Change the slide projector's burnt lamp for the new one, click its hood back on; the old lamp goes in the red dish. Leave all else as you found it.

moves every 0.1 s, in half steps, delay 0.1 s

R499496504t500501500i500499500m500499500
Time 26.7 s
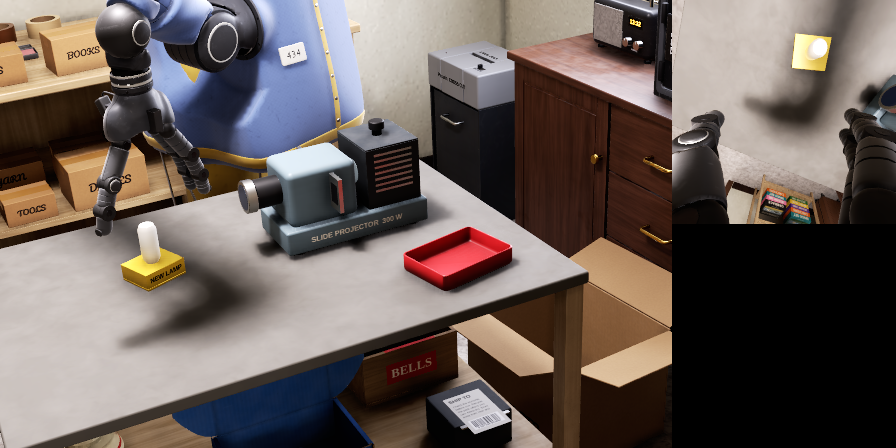C526 R416660613500600501567500574153t500408677i515590678m485590678e359553707

R510494512500504500500t500509500i500491500m500491500
R528492526500508500500t500512500i500488500m500488500
R551488544500514500500t500511500i500489500m500489500
R568482560500520500500t500509499i500490499m500490499
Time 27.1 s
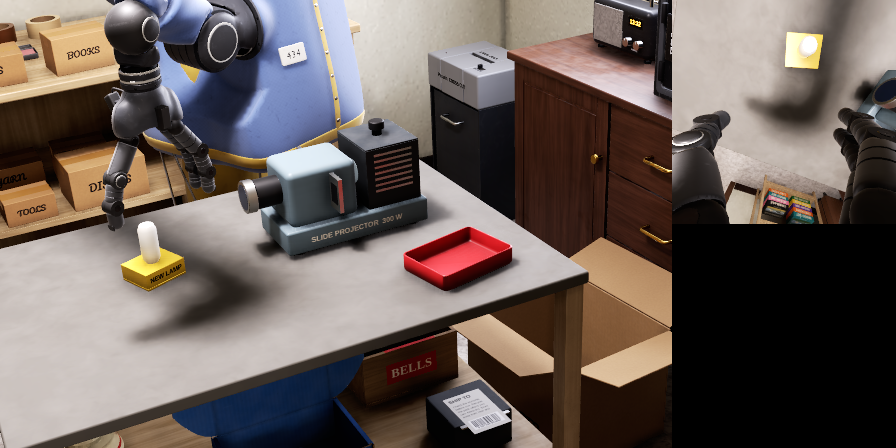C526 R422659618499600501571500570137t500419677i515578679m485578679e358553708

R579482570500522500500t500507499i500489499m500489499
R580482572500522500500t500506500i500489500m500489500
R582482570500522498500t500506500i500488500m500488500
R582482570500524498500t500507500i500488500m500488500
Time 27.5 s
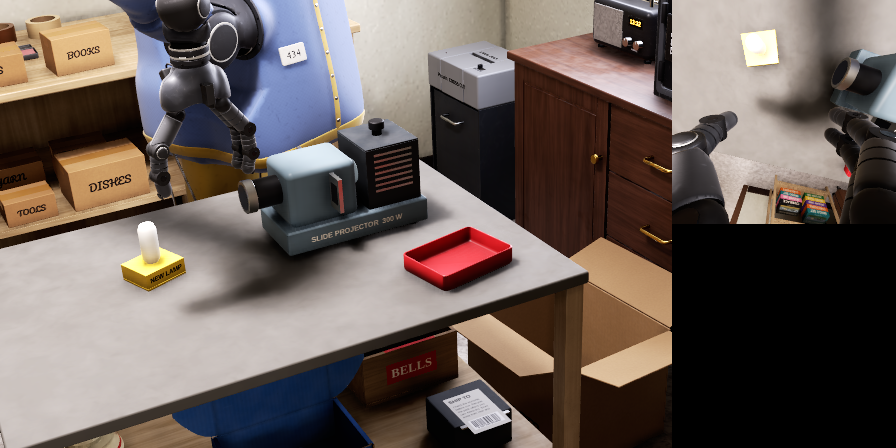C526 R440655633499600500582501557116t500427677i515566678m485566678e360551709

R580484570502524498500t500508500i500488500m500488500
R582482572502522498500t500508500i500488500m500488500
R582482572502522498500t500509500i500488500m500488500
R582482572500524498500t500509500i500488500m500488500
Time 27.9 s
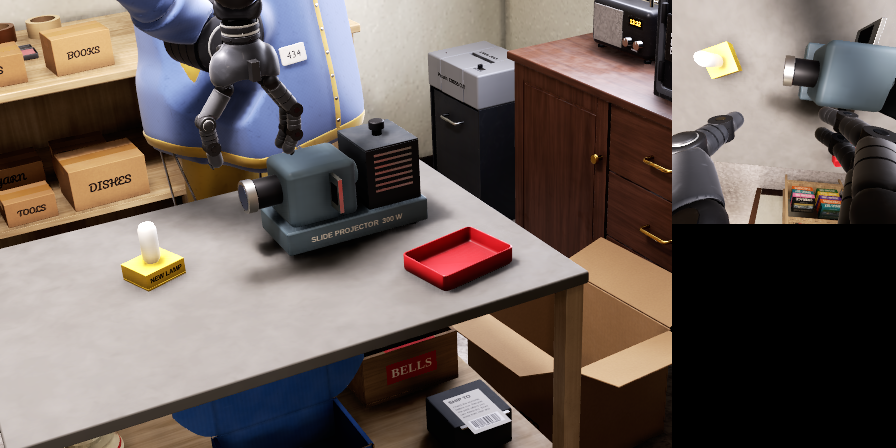C526 R460652650499600500592501539089t500439677i515549678m485549678e366548708

R582484572501524496500t500509500i500488500m500488500
R582484570503524496500t500509500i500488500m500488500
R582482570502524498500t500509500i500489500m500489500
R584482573502522498500t500511500i500495500m500495500
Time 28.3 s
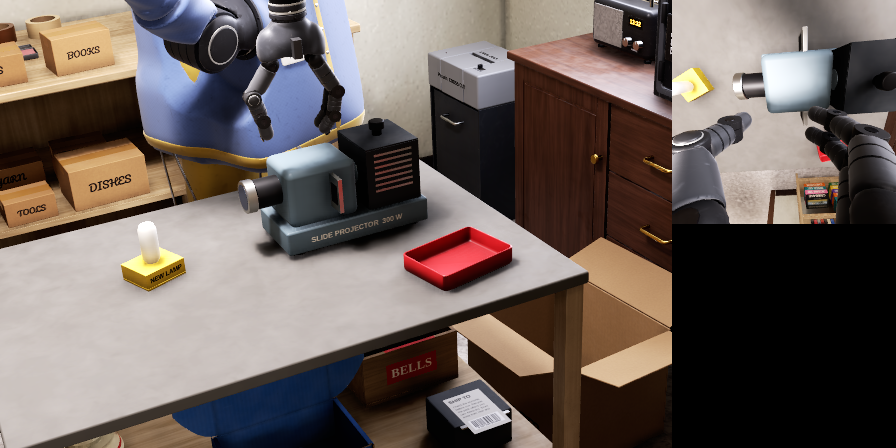C526 R476649663499600500597501524067t500448677i515538678m485538678e376544707

R582482572500522498500t500512500i500496500m500496500
R582482572500524498500t500512500
R579484568503522496500t500501500
R572484562503520496500t500508498i500492498m500492498
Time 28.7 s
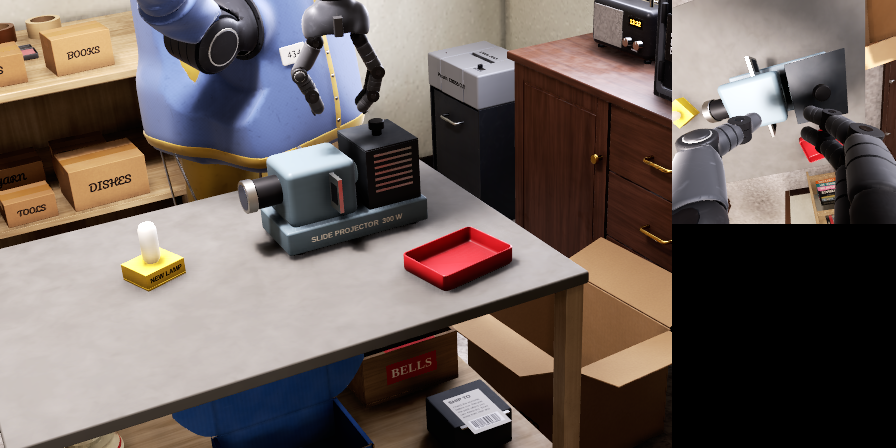C526 R495646679499600499600501505052t500459677i515534678m485534678e388540708

R558488549502516498500t500504500i500499500m500499500
R540490536502512498500t500510498i500494499m500494499e529504487
R524492523t500519495i500488497m500488497e510514479
R508496510500502498500t500500501i500503501m500503501e501514484
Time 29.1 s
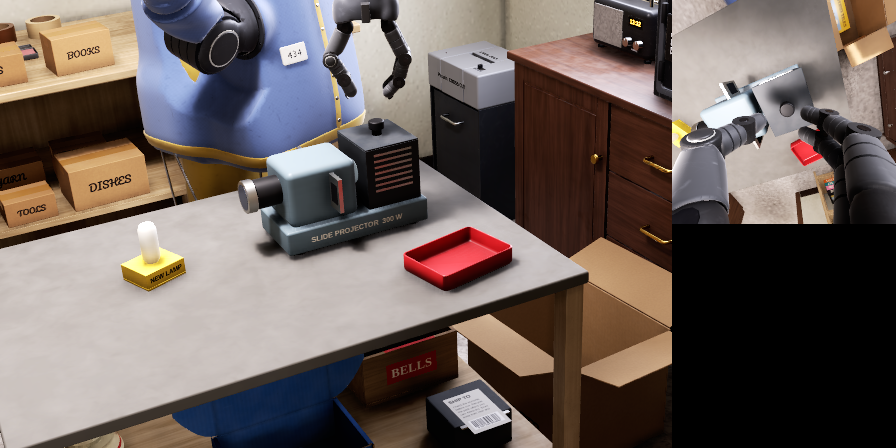C526 R503644685500600500600500497029t500474674i515525676m485525676e394539707

Ri500506501m500506501
Rt500490503
hold
hold
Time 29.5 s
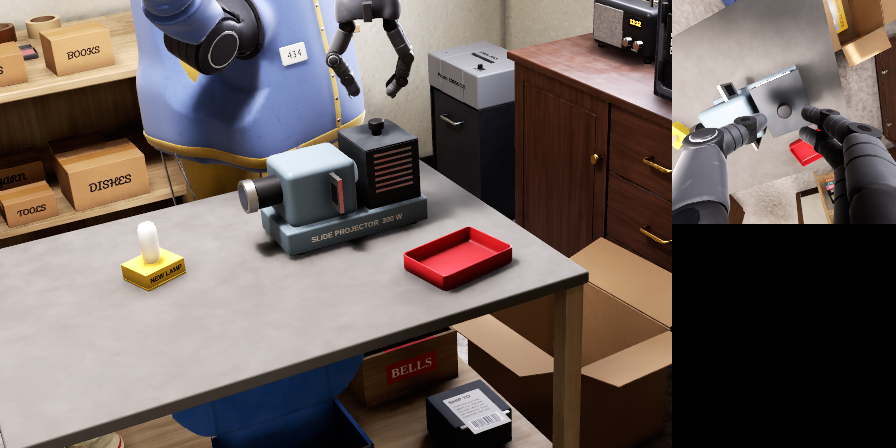C526 R503644685500600500600500497046t500465677i515533678m485533678e394540706

hold
R499494506
hold
hold
hold
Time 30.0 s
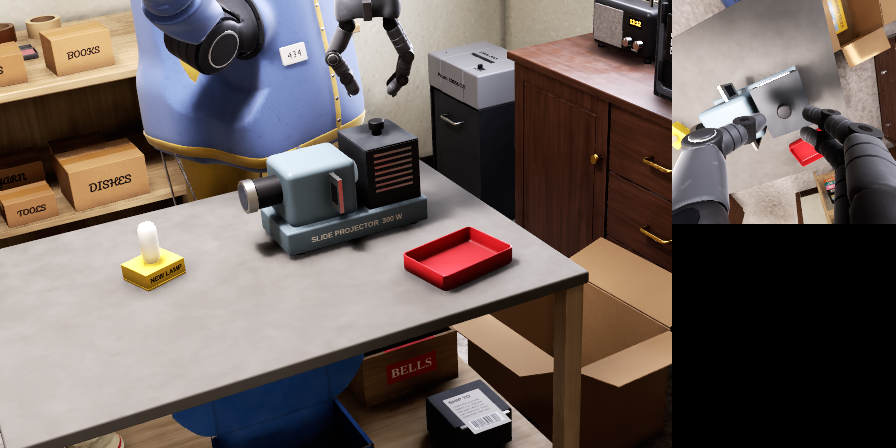C526 R503644686500600500600500497046t500465677i515533678m485533678e394540706

R500500502
R498512500
R498528500
R496538497
